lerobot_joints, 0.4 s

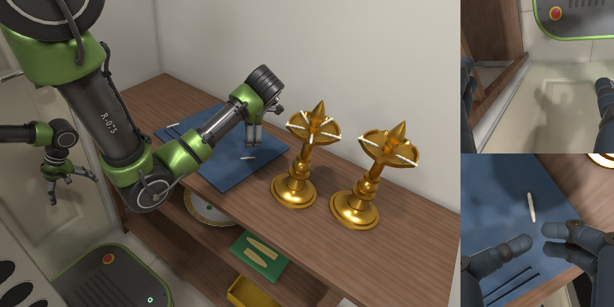R joints 12 5 110 32 -90 130, 522 -260 914, 1 -2 -100, -71 -70 0, 9, tips 0 -13 130, 12 12 131, -12 12 131. L joints -10 -35 100 0 -95 0, 159 206 654, 17 -3 -98, -97 17 -17, 126, tips 0 75 145, 12 -74 147, -12 -74 147. Torso joints 652. Base. Camera -74 -597 1466, 62 42 -67, 61 -79 7
{"right_j1.pos": 12.4, "right_j2.pos": 5.4, "right_j3.pos": 110.2, "right_j4.pos": 32.0, "right_j5.pos": -90.5, "right_j6.pos": 129.9, "right_grip.pos": 7, "right_thumb_x.pos": 0.0, "right_thumb_y.pos": -13.3, "right_thumb_z.pos": 129.7, "right_index_x.pos": 11.5, "right_index_y.pos": 12.4, "right_index_z.pos": 130.8, "right_middle_x.pos": -11.5, "right_middle_y.pos": 12.4, "right_middle_z.pos": 131.2, "left_j1.pos": -10.2, "left_j2.pos": -35.0, "left_j3.pos": 100.2, "left_j4.pos": 0.2, "left_j5.pos": -95.1, "left_j6.pos": 0.1, "left_grip.pos": 100, "left_thumb_x.pos": 0.0, "left_thumb_y.pos": 75.2, "left_thumb_z.pos": 145.4, "left_index_x.pos": 11.5, "left_index_y.pos": -74.1, "left_index_z.pos": 146.5, "left_middle_x.pos": -11.5, "left_middle_y.pos": -74.1, "left_middle_z.pos": 146.5, "t1.pos": 651.5, "forward.pos": 0.0, "left.pos": 0.0, "turn_left.pos": 0.0}

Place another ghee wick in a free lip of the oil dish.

{"right_j1.pos": 12.0, "right_j2.pos": 4.8, "right_j3.pos": 103.6, "right_j4.pos": 34.0, "right_j5.pos": -86.5, "right_j6.pos": 124.2, "right_grip.pos": 7, "right_thumb_x.pos": 0.0, "right_thumb_y.pos": -12.8, "right_thumb_z.pos": 129.6, "right_index_x.pos": 11.5, "right_index_y.pos": 12.6, "right_index_z.pos": 130.7, "right_middle_x.pos": -11.5, "right_middle_y.pos": 12.6, "right_middle_z.pos": 131.2, "left_j1.pos": -10.2, "left_j2.pos": -35.0, "left_j3.pos": 100.1, "left_j4.pos": 0.2, "left_j5.pos": -95.1, "left_j6.pos": 0.1, "left_grip.pos": 100, "left_thumb_x.pos": 0.0, "left_thumb_y.pos": 75.2, "left_thumb_z.pos": 145.4, "left_index_x.pos": 11.5, "left_index_y.pos": -74.1, "left_index_z.pos": 146.5, "left_middle_x.pos": -11.5, "left_middle_y.pos": -74.1, "left_middle_z.pos": 146.5, "t1.pos": 651.6, "forward.pos": 0.1, "left.pos": 0.2, "turn_left.pos": 0.0}
